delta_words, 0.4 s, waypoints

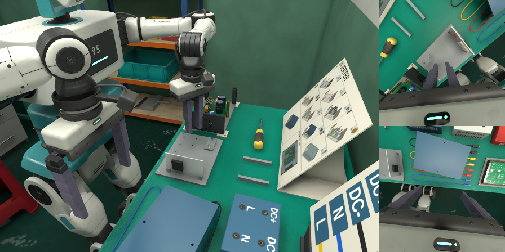R -175 371 345, 0 100 0, -37 0 -93, 128. L 1 460 661, 0 100 1, -82 0 -57, 25. Base. Camera 579, -1 57 82, 100 3 0

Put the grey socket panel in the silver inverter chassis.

R right 0 tipaway 0 L left 28 down 2 near 82 tipnear 1 ccw 30 close 11
